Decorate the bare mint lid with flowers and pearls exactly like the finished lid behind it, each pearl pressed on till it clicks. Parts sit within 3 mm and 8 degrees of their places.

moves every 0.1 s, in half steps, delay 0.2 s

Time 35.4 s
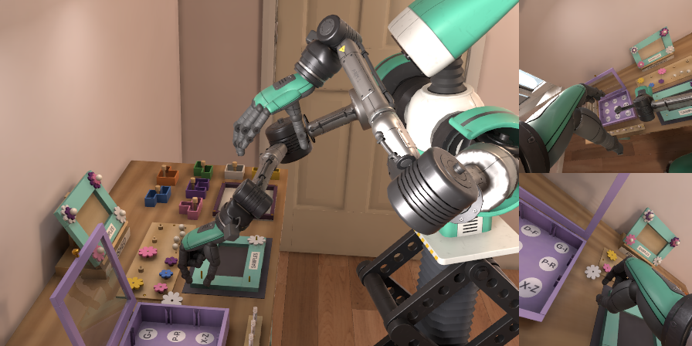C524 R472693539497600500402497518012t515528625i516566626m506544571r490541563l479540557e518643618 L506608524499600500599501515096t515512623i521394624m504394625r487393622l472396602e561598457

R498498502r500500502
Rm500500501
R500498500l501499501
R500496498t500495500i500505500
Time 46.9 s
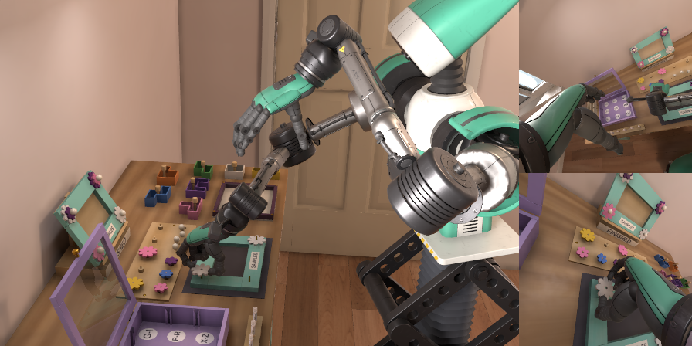C524 R471700557500600500411500545021t516522607i517571608m506544566r490542559l479541553e521648627 L506608524500600500599500515096t515512623i521394624m504394625r487393622l472396602e561598457

R502508500
R502514500t500501499i501497499m500500501l500500501
R500516500t500501500i500499500l500500501
R500512500t500499500i500501500m500500499l500500499
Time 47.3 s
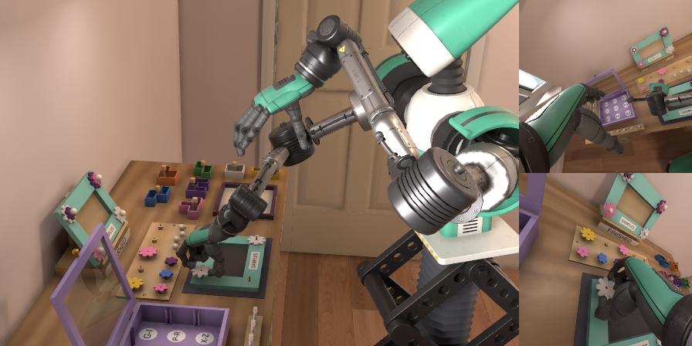C524 R471700557500600500411500545021t516522607i517571608m506544566r490542559l479541553e521648627 L506608524500600500599500515096t515512623i521394624m504394625r487393622l472396602e561598457

Rt500498500m500500499l500500499
Rt500498500i500502500
Rt499497500i499502500
R500496500t499496500i499505500m500500503r500500502l501500502
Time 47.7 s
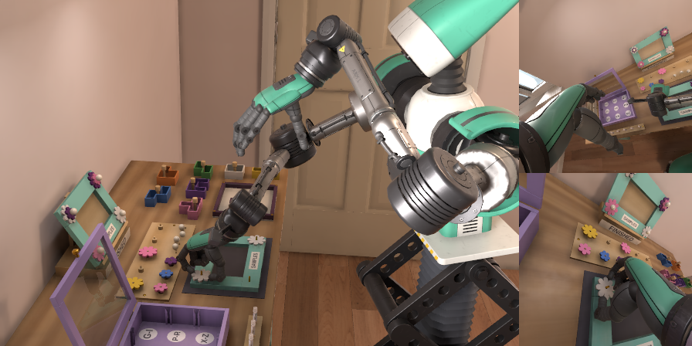C524 R471703557500600500411500545023t517520607i517573608m506544566r490542559l478541553e522649627 L506608524500600500599500515096t515512623i521394624m504394625r487393622l472396602e561598457

R500478500m500499505r500499504l501498503
R500456500t500499500i500502500m500500506r500499505l501498503
R500438500m500500505r500499504l501498503
R500434500l500500502
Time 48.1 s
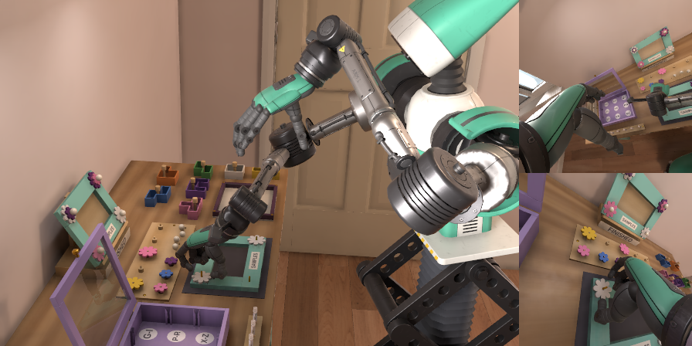C524 R471700557500600500411500545029t516516607i516577608m506543570r490541562l479539555e521649627 L506608524500600500599500515096t515512623i521394624m504394625r487393622l472396602e561598457

R502454500m500500502r500500502l500500502
R500482502500500500500e495488503
R500498500l500500501
Rl500501501
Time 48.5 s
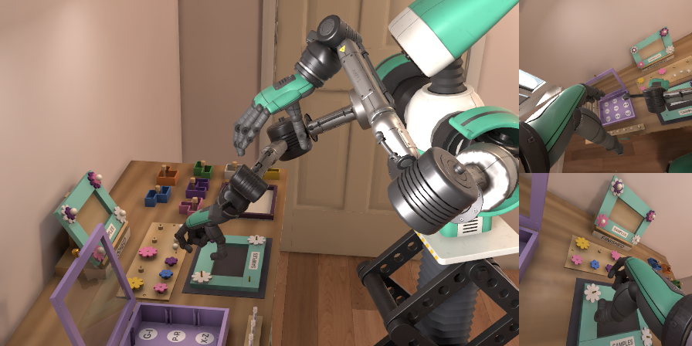C524 R471689557500600500411500545029t516517607i516577608m506544574r490540565l479539558e519645627 L506608524499600500599501515096t515512623i521394624m504394625r487393622l472396602e561598457

hold
Rt501498504i499503505
Rt502491513i498512514
Rt501482516i499522515
Rt499476510i500522508
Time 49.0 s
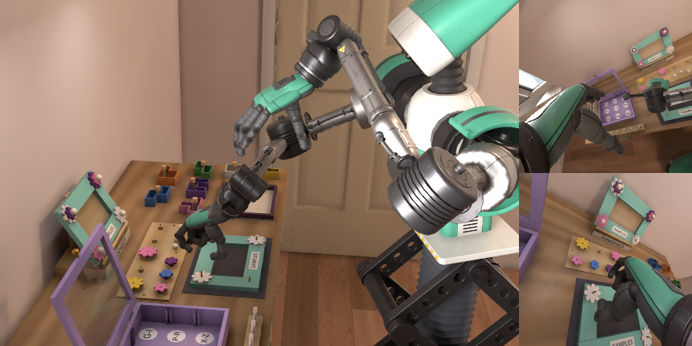C524 R471689557500600500411500545029t516516607i516577608m506544574r490541566l478539559e519644628 L506608524500600500599500515096t515512623i521394624m504394625r487393622l472396602e561598456

Rt499482504
Rt499491500i501505500
Rt499496499
hold
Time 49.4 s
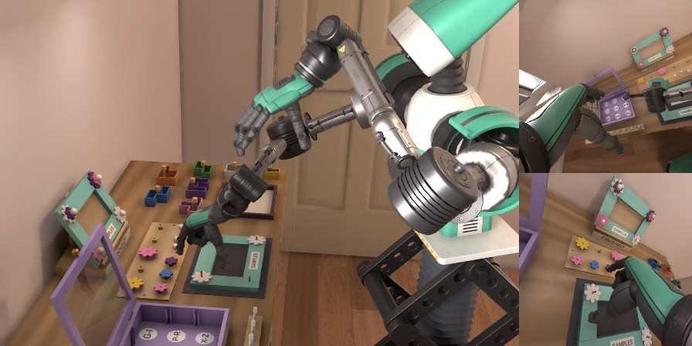C524 R471689557500600500411500545064t517494624i514603624m506544574r490541566l478539559e519644628 L506608524500600500599500515096t515512623i521394624m504394625r487393622l472396602e561598456

Rt499499500
R498500502500498500500t500511502i500489502
R492500507500496500500t500517502
R485498513500490502500t500515501i500488501
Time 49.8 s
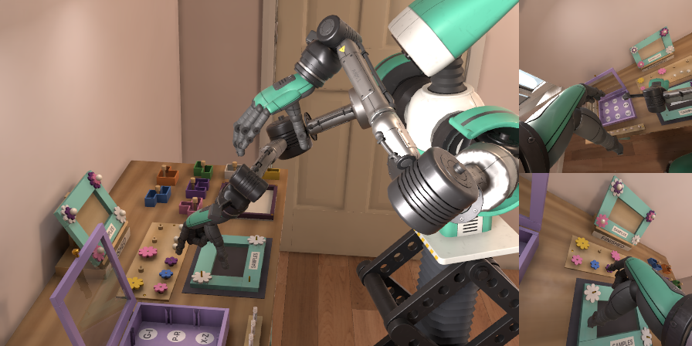C524 R471689557500600500411500545072t515488623i515606624m506544574r490541566l478539559e519644628 L506608524500600500599500515096t515512623i521394624m504394625r487393622l472396602e561598456

R474498519500482502500t500510500i500489500
R461500529500478502500t500510500i500489500
R449500538500476502500t500506500i500489500
R442498543500476502500i500496500
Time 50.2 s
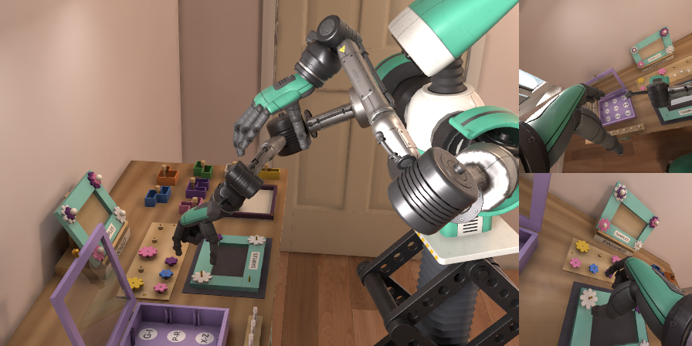C524 R467689560500600500407500536044t515507625i515588626m506544574r490541566l478539559e519644631 L506608524499600500599501515096t515512623i521394624m504394625r487393622l472396602e561598456

R437498546500476502500t500502500i500496500
R437498548500476502500t500502500
R434500549500476502500t500503500e501482535
R437502548500476502500t500500499i500498500e500482531
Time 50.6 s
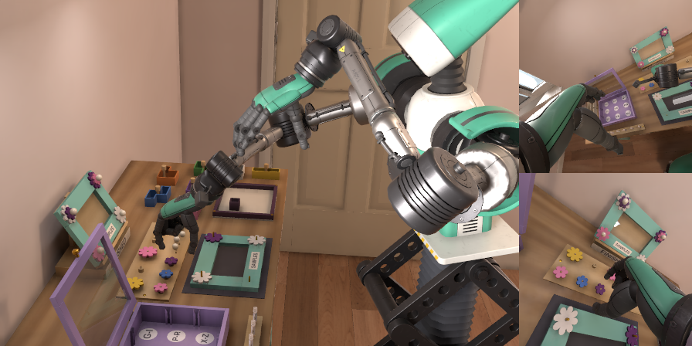C524 R454689569499600500402499519034t515512625i515580626m506544574r490541566l478539559e520641640 L506608524499600500599501515096t515512623i521394624m504394625r487393622l472396602e561598456

R440506544500476502500t500505499i500493499m500500499r500500499l500500499
R449514538500476502500t500501500i500499500m500500501r500500501l501500500
R464520527500476502500i500502500m500500501r500500501
R480524516500480502500l500500501
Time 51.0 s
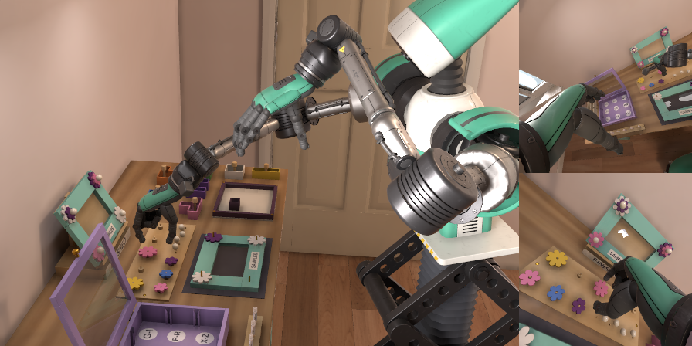C524 R441691579499600500400499501028t515516624i515575625m506544574r490541565l478539559e520638646 L506608524499600500599501515096t515512623i521394624m504394625r487393622l472396602e561598457

R492520507500488502500
R500512502500494502500
R500504500
Rt500501500
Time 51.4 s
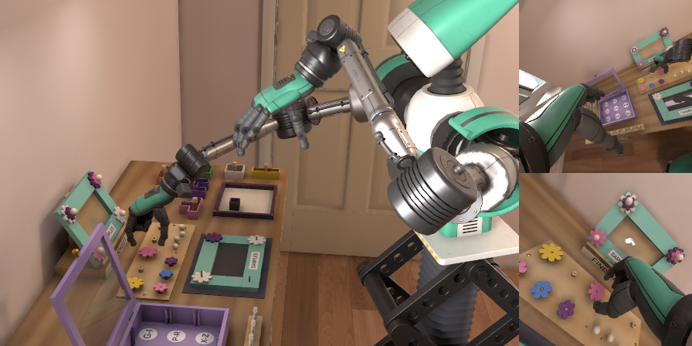C524 R437695582498600500401498489031t515515625i515578626m506544575r490541566l478539560e521639647 L506608524499600500599501515096t515512623i521394624m504394625r487393622l472396602e561598457

R500500498
hold
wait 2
R502514498
R502526498
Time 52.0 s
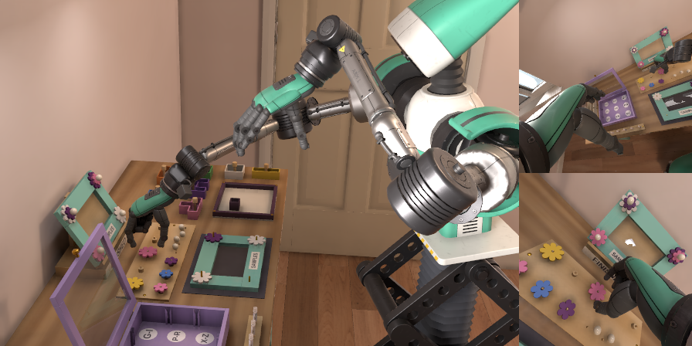C524 R437695582497600499401497488030t515515625i515578626m506544575r490541566l478539560e521639647 L506608524500600500599500515096t515512623i521394624m504394625r487393622l472396602e561598457

R500526498
R500516498t500503500i500497500
R500508500t500509500i500492500
R500504500t500502500i500498500m500500499
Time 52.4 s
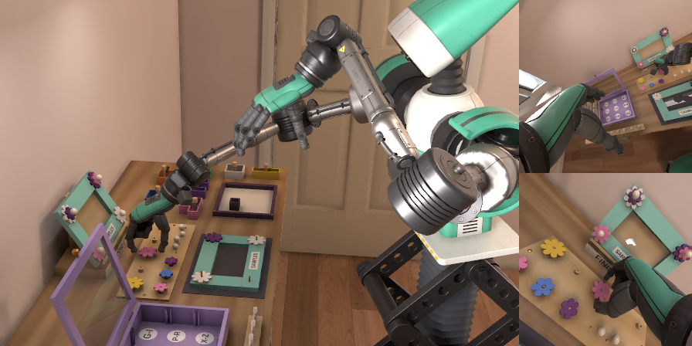C524 R437699581497600499401497488030t515516625i515578626m506544575r490541566l478539560e521641647 L506608524500600500599500515096t515512623i521394624m504394625r487393622l472396602e561598457

Rt500508499i500493499m500500498r500500498l501500499
Rt501513497i501487497m500500497r500500497l501500497
Rt501510498i501491498m500500497r500500497
Rt501507499i501495499m500500497r500500497l501500497
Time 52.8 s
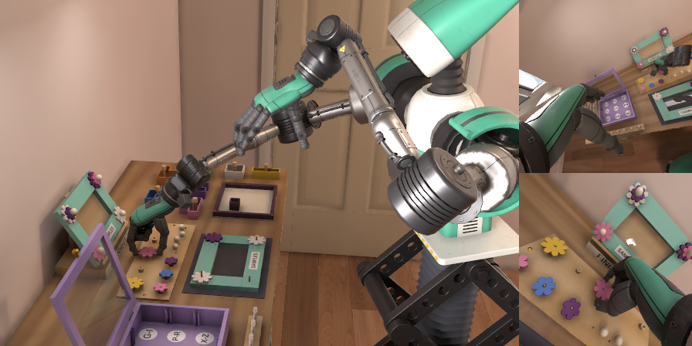C524 R437701581497600499401497488024t515520625i515574626m506544574r490541566l478539560e521641646 L506608524499600500599501515096t515512623i521394624m504394625r487393622l472396602e561598457

Rm500500497r500500497
Rm500500497r500500497l500500498
Rm500500497r500500497l500500498
hold
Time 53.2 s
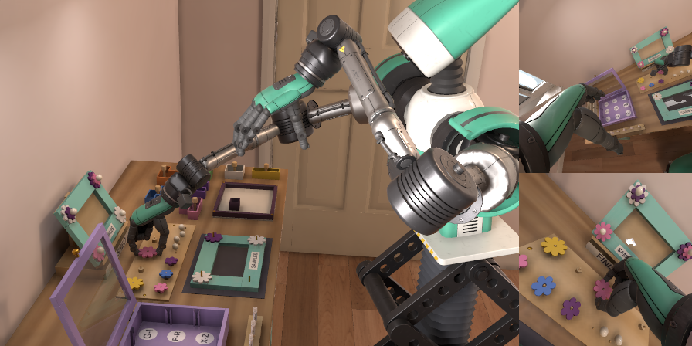C524 R437701581497600499401497488021t515521624i516571625m506544570r490540562l479539556e521641646 L506608524499600500599501515096t515512623i521394624m504394625r487393622l472396602e561598457

R500496500m500500497r500501497l500501498
R500482500
R502466500500498500500m500500497l500501498
R511458496
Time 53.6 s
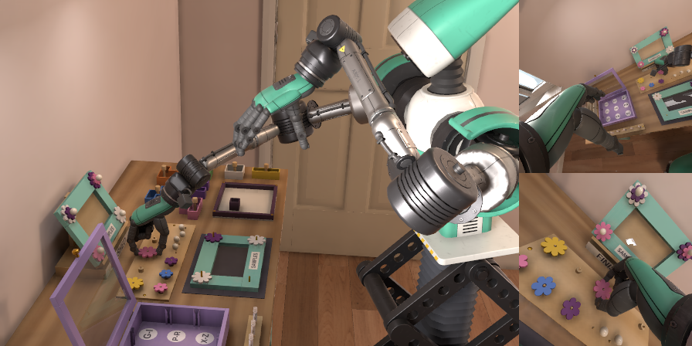C524 R437701581497600499401497488021t515521624i516571625m506544566r490540559l479540553e521641646 L506608524500600500599501515096t515512623i521394624m504394625r487393622l472396602e561598457

R524460491500498500500m500501498r499501499l500501499
R550468478500496500500e504488521
R574478467500492500500e507492524
R592490460500492498500i500494499r500501499
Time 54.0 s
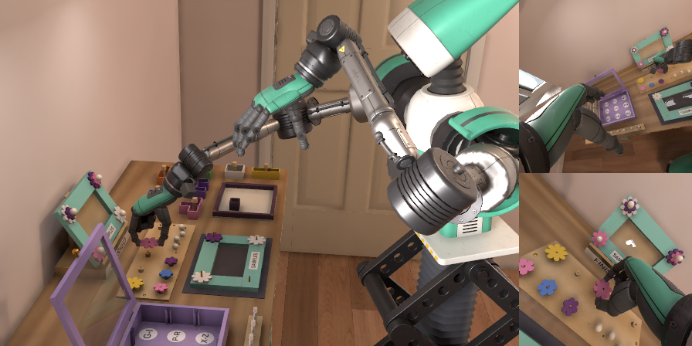C524 R439694581497600499401497487021t515522624i516571625m506544563r490541557l479541552e521639649 L506608524500600500599500515096t515512623i521394624m504394625r487393622l472396602e561598457

R597498459500492498500t501509498i501492498
R599500458502492498500t501511498i501490498
R599500456500492498500t501513497i501488497
R597500455500492500500t501514497i501486497e504510499
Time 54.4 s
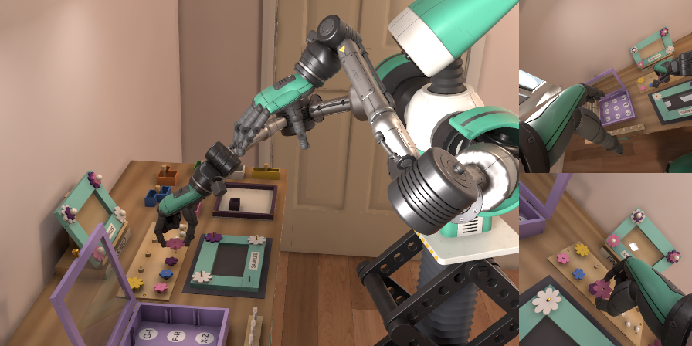C524 R457690573497600499402497482021t515522624i515571625m506545563r490542556l478542551e523639653 L506608524500600500599500515096t515512623i521394624m504394625r487393622l472396602e561598457

R597502457500492500500t502516496i502484496e501510494
R597500457500492498500t501516496e501512488
R597504459500490498500e500518482
R583510464500490498500e502518482
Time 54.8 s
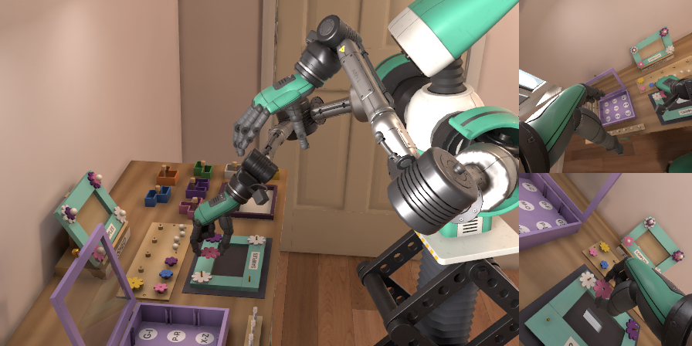C524 R478690564497600499403496476020t516523624i515571625m506545563r490543556l478542551e525642653 L506608524500600500599500515096t515512623i521394624m504394625r487393622l472396602e561598457

R567520471500492498500t501513497i501488497e502518482
R539520482t501511498i501490498
R516522493500496500500t500505499i500495499r500501499l500500499
R502514498
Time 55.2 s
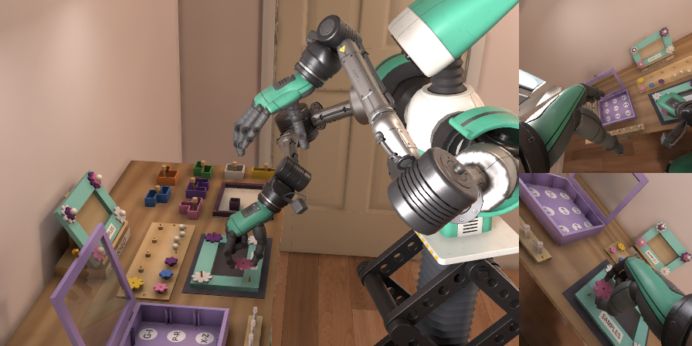C524 R495692556498600499405497470020t515523624i515571625m506545563r490543556l478542551e525645650 L506608524499600500599501515096t515512623i521394624m504394625r487393622l472396602e561598457

hold
hold
hold
hold
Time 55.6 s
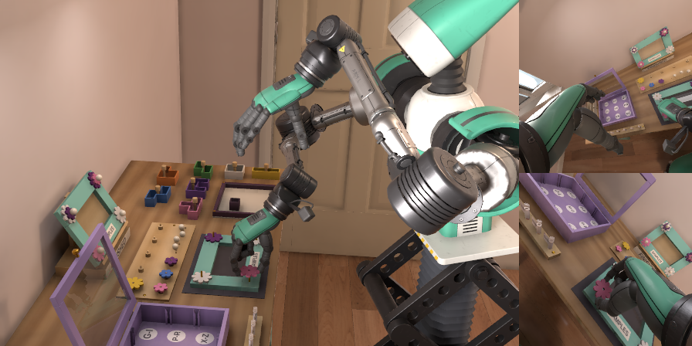C524 R497695555497600499405497469021t515522624i515572625m506545563r490543555l478542550e525647649 L506608524500600500599500515096t515512623i521394624m504394625r487393622l472396602e561598457

R502504500
R502510498500498500500
R502510498
R500508498500498500500
R500506500
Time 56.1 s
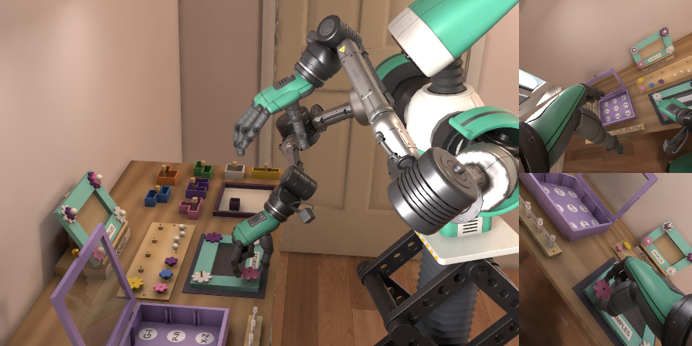C524 R498696555498600499405497468021t515522624i515572625m506545563r490543555l478542550e526647649 L506608524500600500599500515096t515512623i521394624m504394625r487393622l472396602e561598457

R500506500
hold
hold
R500500500
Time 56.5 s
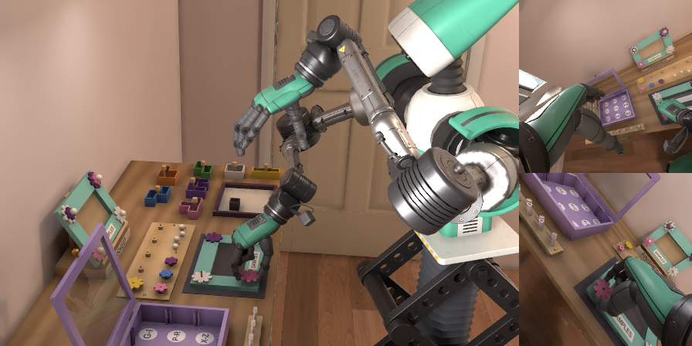C524 R498698555498600499406498467021t515522624i515572625m506545563r490543555l478542550e526648649 L506608524500600500599501515096t515512623i521394624m504394625r487393622l472396602e561598457

hold
Rt500504499i501496499
R500502500t500501500i500499500
R500504500t500499500i500501500
Rt500499500i500501500
Rt500498500i500502500
Rt500498500i500502500
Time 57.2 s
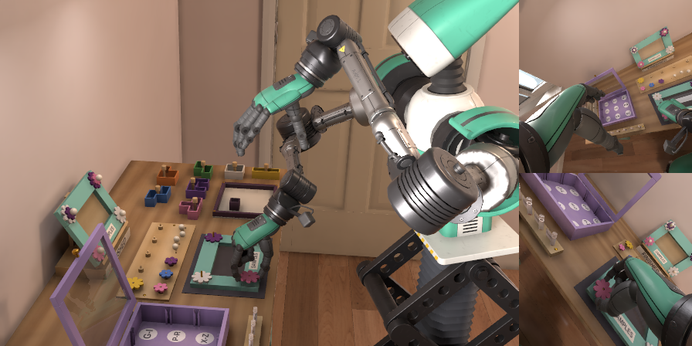C524 R498699555498600499406497467022t515521624i515573625m506545563r490543555l478542550e526648649 L506608524500600500599501515096t515512623i521394624m504394625r487393622l472396602e561598457

R500496500t500498500i500502500
R502484500t500497500m500499503r500498502l501499502
R500472502t500503500i500498500m500499512r500497511l501497509
R486464507500502500500t500503500i500498500m500499511
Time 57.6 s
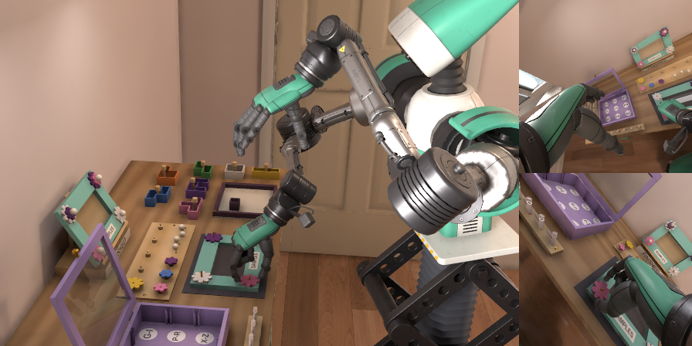C524 R498699555498600499406497467026t515519624i515575625m506545563r490543555l478542550e526648649 L506608524500600500599500515096t515512623i521394624m504394625r487393622l472396602e561598457

R469464512500508500500t500509499i501493499m500500505r500500505l500500505
R438472524500516500500t500501500i500498500m500500502r500500502l500500502
R413486535500520500500t500505500i500496500m500501500r500499500l501500500e492480507
R398496540500524500500t500498501i500501501m500500501r500500501l501500501e491480504
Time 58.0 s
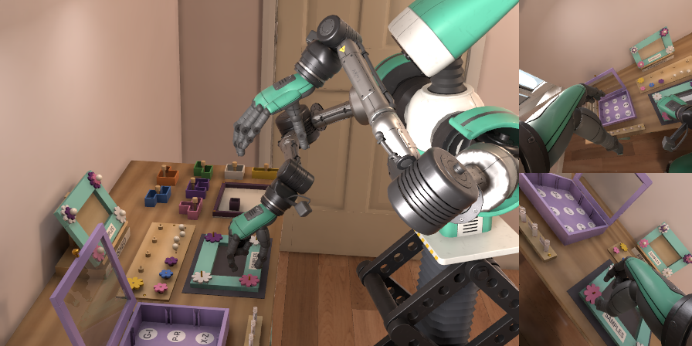C524 R495692556497600499405497470020t515522624i515572625m506543573r490540565l479539559e525646650 L506608524499600500599501515096t515512623i521394624m504394625r487393622l472396602e561598457

R393498541500526500500t500503500i500497500l500501500
R395500541500526500500t500497500i500501500l500500501
R397500542500524500500i500501500
R408506538500524500500
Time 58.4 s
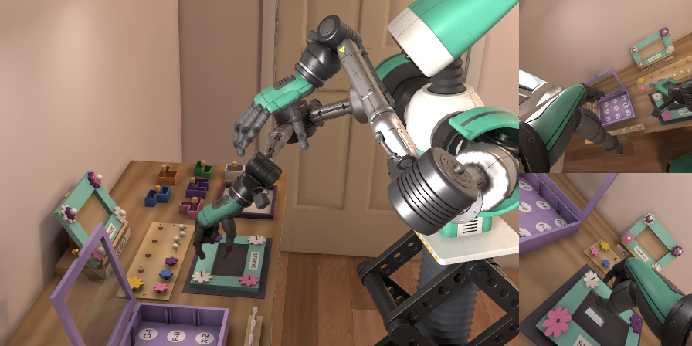C524 R477690563498600500401498484018t515524624i515571625m506543574r490540566l479539559e523642650 L506608524499600500599501515096t515512623i521394624m504394625r487393622l472396602e561598457

R424514531500524502500
R453522519500518502500
R480522506500512502500e497502487
R496514501
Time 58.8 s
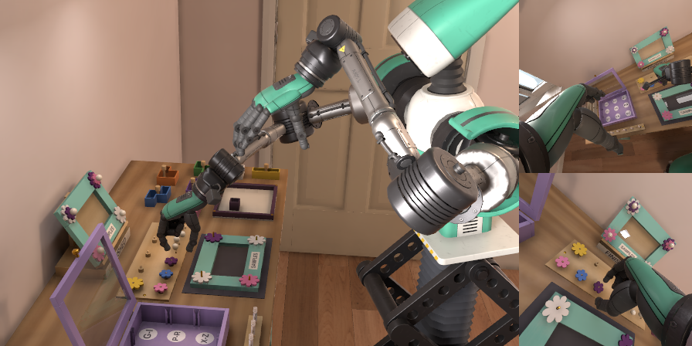C524 R455692572498600500400498504020t515522624i515571625m506543574r490540566l479539560e522642646 L506608524499600500599501515096t515512623i521394624m504394625r487393622l472396602e561598457

hold
hold
hold
hold
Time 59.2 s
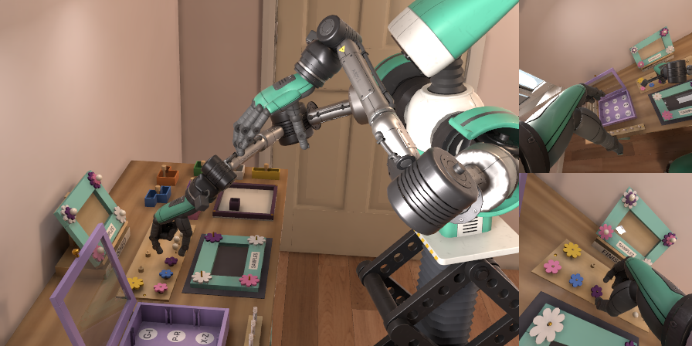C524 R452695573498600500400498509020t515522624i515571625m506543574r490540566l479539560e521642645 L506608524499600500599501515096t515512623i521394624m504394625r487393622l472396602e561598457

R500514498
R500528498500502500500
R502528498
R502518500t500502500i500499500
R500508500t500508500i500493500
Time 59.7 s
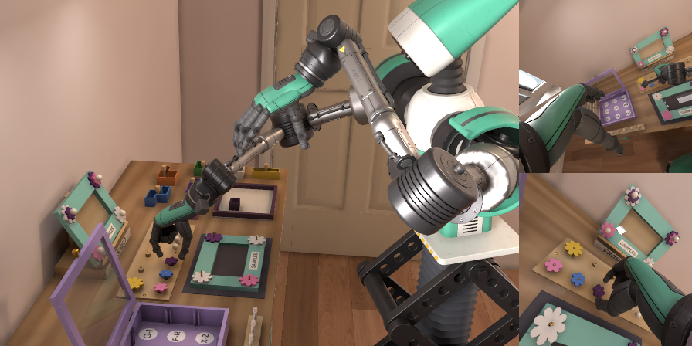C524 R452698572497600500400497510020t515522624i515571625m506543574r490540566l479539560e522643644 L506608524500600500599501515096t515512623i521394624m504394625r487393622l472396602e561598457

Rt500506500i500494500l500500499
R500500500t500505499i500496499m500500499r500500499
Rt501509498i501492498m500500497r500500497l500500497
Rt501515496i502486496l501500497
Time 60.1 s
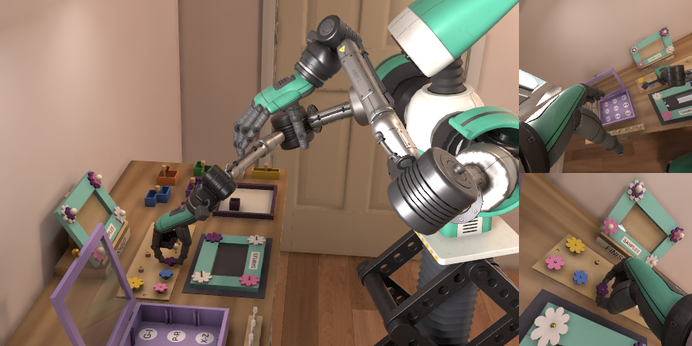C524 R452700572497600500401497510013t515527624i515567625m506543574r490540566l479539560e522644644 L506608524500600500599500515096t515512623i521394624m504394625r487393622l472396602e561598457

Rt501514496m500500497r500500497
Rt501514496m500500497r500500497l501501497
Rm500500497r500500497
Rm500500497r500500497l500500498
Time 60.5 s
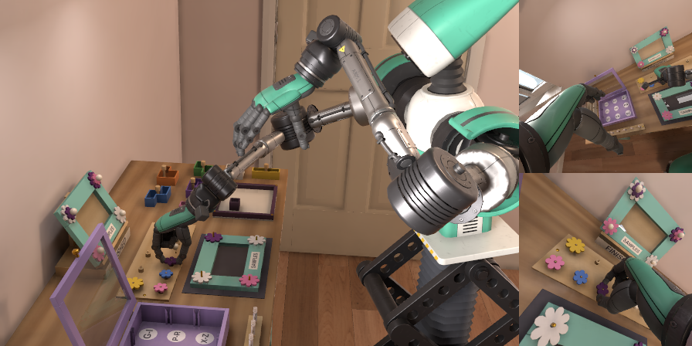C524 R452700572497600500401497510010t515529624i516565625m507543571r490540563l479539557e522644644 L506608524500600500599500515096t515512623i521394624m504394625r487393622l472396602e561598457

Rm500500497r500500497l500500498
R500496500
R500484500m500500497r500501498l500501498
R502468498
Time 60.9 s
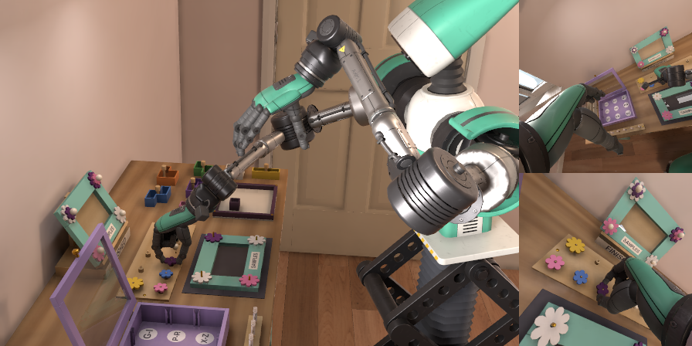C524 R452700572497600500401497510010t515529624i516565625m507543567r490540560l479540554e522644644 L506608524499600500599501515096t515512623i521394624m504394625r487393622l472396602e561598457

R510456492
R524456483500498500500m500501499r499501499l500501499
R549468461
R569484443502496498500e494500478
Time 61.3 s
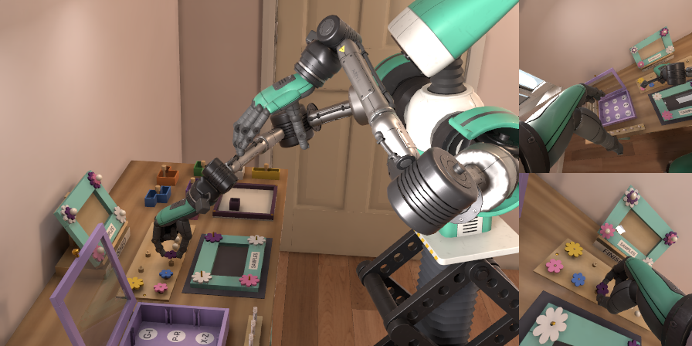C524 R453695572497600500401497510010t515529624i516565625m507543564r490541557l479541552e521643644 L506608524500600500599500515096t515512623i521394624m504394625r487393622l472396602e561598457

R574498438m500501499r500501499e496506472
R565506446500496500500e500510473
R542516466
R520518484
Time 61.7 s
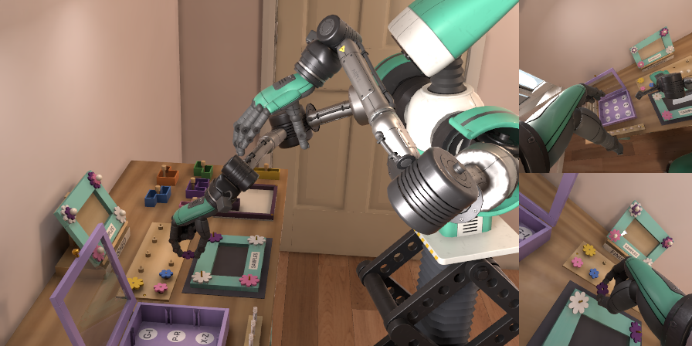C524 R463690563497600501400497508010t515529624i516565625m507544563r490542557l478541551e520643641 L506608524500600500599500515096t515512623i521394624m504394625r487393622l472396602e561598457

R507514495500498498500
hold
hold
hold
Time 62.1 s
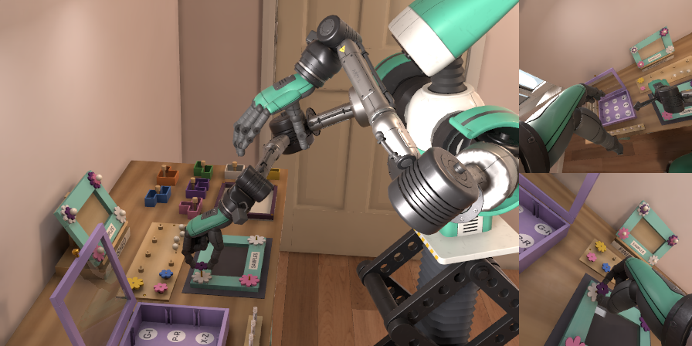C524 R471694557498600501400498506011t515529624i516565625m507545563r490542556l478541551e521645638 L506608524500600500599500515096t515512623i521394624m504394625r487393622l472396602e561598456

hold
R500504500
R498510500500500502500
R500512500
R500510500
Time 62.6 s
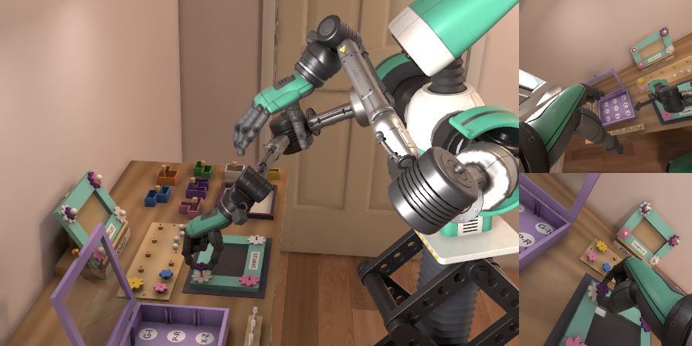C524 R471694557498600501400498506011t515529624i516565625m507545563r490542556l478541551e521645638 L506608524499600500599501515096t515512623i521394624m504394625r487393622l472396602e561598456

R500506500
R502506500
hold
R500502500
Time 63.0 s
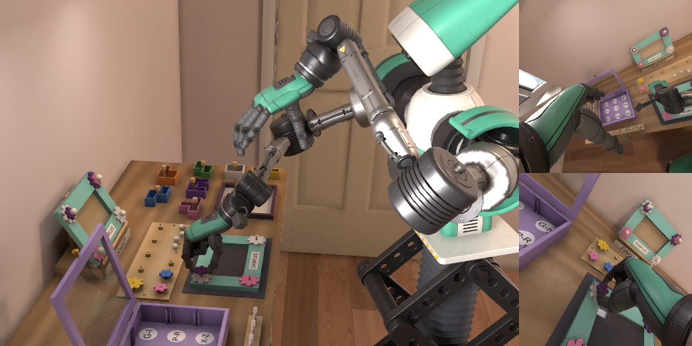C524 R471696557497600500400497506011t515529624i516565625m507545563r490542556l478541551e521646638 L506608524499600500599501515096t515512623i521394624m504394625r487393622l472396602e561598456

hold
hold
R500502500t502510498i501490498
R500504500t500503499i500497499
R500504500t500499500i500501500
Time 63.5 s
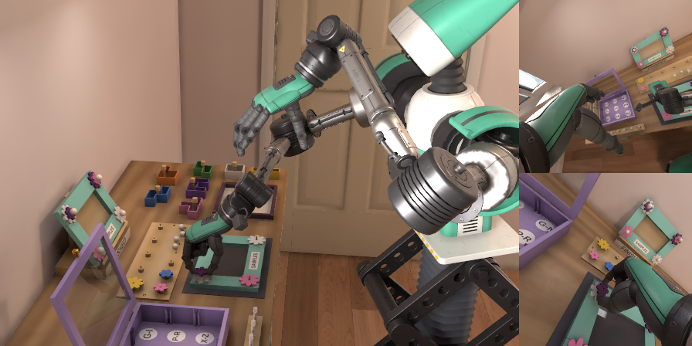C524 R471697557497600500400497506011t515529624i516565625m507545563r490542556l478541551e522646638 L506608524500600500599500515096t515512623i521394624m504394625r487393622l472396602e561598456

Rt500499500
Rt500499500i501502500
R500496500t500498500i500502500
R502484502t500498500i500502500
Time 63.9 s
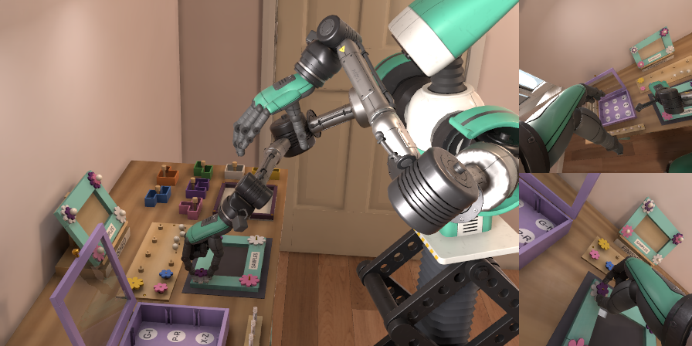C524 R471698557497600500400497506013t515528624i515566625m507545563r490542556l478541551e522647638 L506608524500600500599500515096t515512623i521394624m504394625r487393622l472396602e561598456

R500472500t500497500i500502500m500500501r500500501l500500501
R491468496500496500500t500497500i500502500m500499505r500500503l500500503
R480472488500490500500t500497500m500498507r500499503l500499503
R459480479500482500500i499502500m500498508r500498506l501498505
